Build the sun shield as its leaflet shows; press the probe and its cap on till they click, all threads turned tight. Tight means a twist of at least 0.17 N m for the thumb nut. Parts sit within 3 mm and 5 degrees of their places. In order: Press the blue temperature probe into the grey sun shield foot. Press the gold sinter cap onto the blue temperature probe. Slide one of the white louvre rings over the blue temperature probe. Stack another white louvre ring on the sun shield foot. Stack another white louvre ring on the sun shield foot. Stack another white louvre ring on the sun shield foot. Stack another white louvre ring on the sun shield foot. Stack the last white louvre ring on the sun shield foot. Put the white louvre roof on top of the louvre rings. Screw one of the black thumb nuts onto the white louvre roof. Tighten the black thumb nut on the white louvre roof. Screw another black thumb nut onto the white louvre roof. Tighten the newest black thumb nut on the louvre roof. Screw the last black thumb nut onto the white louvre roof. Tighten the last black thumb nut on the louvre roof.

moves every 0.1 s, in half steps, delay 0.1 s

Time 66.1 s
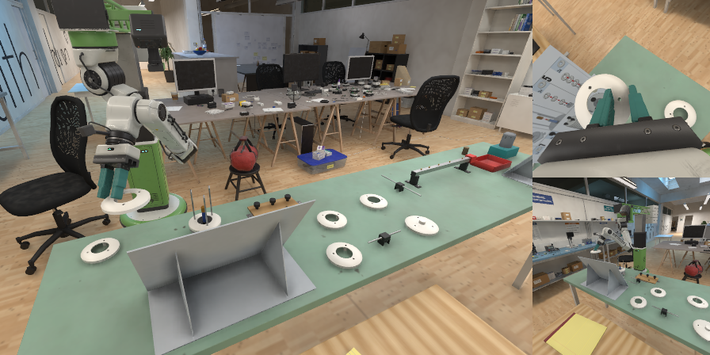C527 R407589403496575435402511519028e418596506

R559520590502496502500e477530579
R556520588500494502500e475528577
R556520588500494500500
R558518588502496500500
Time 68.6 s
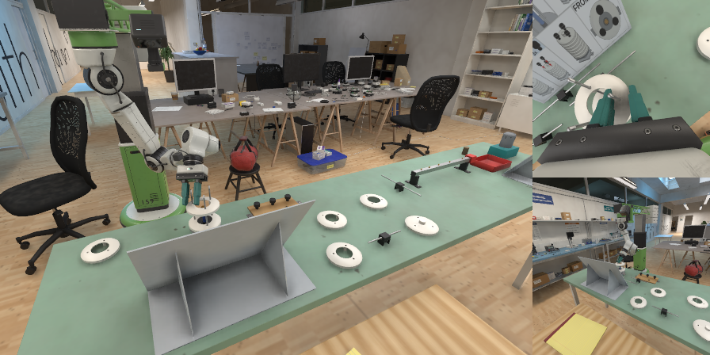C527 R437628447501576435401508508028e379620532

R500550500
R500534500
R500518500
hold
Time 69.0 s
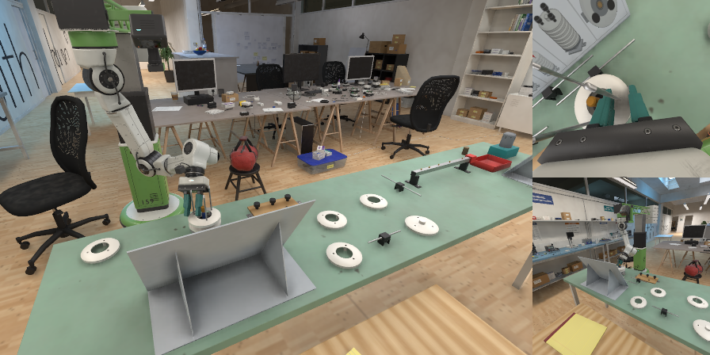C527 R437636447501576435401508508028e373622529

hold
R500500500500500500510
R500500500500500500506
hold
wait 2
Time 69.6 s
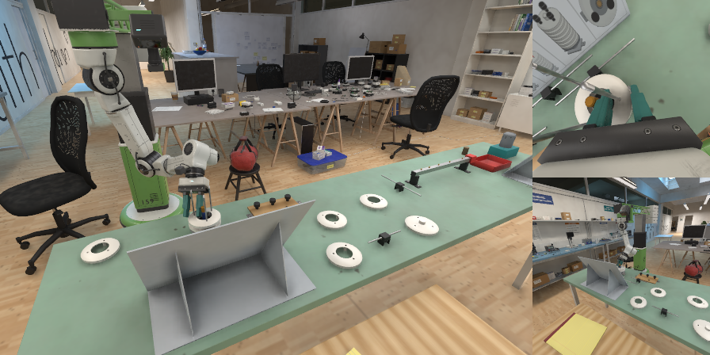C527 R437636447501576435401508509035e373622529

hold
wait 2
R500476500
R500450500
R500424502e558478532
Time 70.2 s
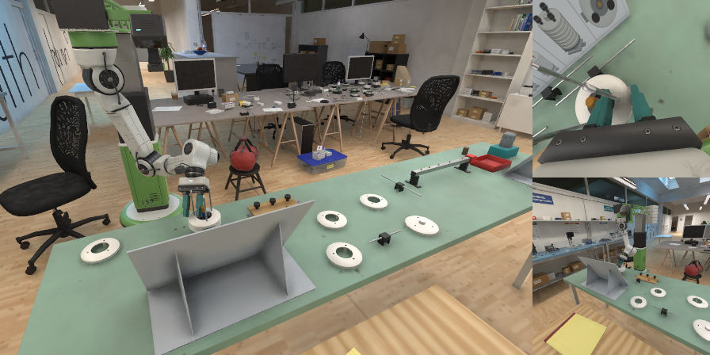C527 R437632447501576435401508508034e377621531

R500404500e575468536
R500392500e584460529
R496392498500500500508e585456519
R477406489500504502500e571462508
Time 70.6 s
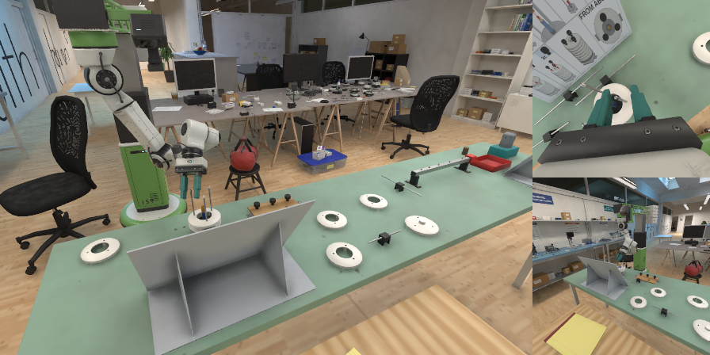C527 R437611447501576436401508508034e394613537

R451426477498506504500e552472494
R425470464499508506500e514496480
R409512458501512508500
R402538455501514510500
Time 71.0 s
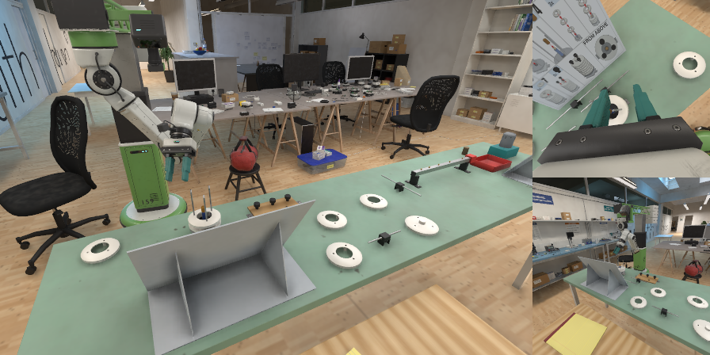C527 R425600441495577436401505513042e399611533

R409548458501512510500
R411556460501512510500e432534471
R413562460503512508500e427532474
R415564461503512508500e418532469
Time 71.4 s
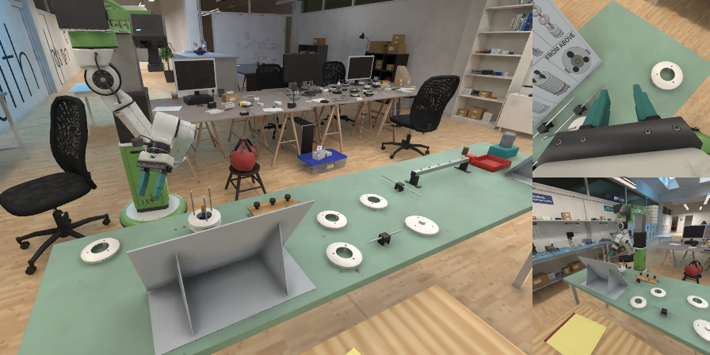C527 R405611432484577438403498523042e384619526

R415564463503512508500e410530466
R417562463503512508500e429520480
R419560463503512508500e468506504
R428566468503510508500e501498524
